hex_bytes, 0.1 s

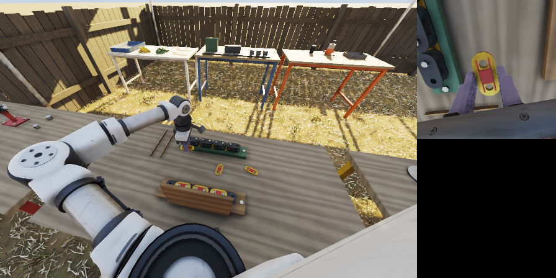R -104 500 450, 1 100 0, -11 0 -99, 30. Base. Camera 618, 0 71 71, 100 0 0

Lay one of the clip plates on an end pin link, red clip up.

82C77E8418037FF81ACFE800800800
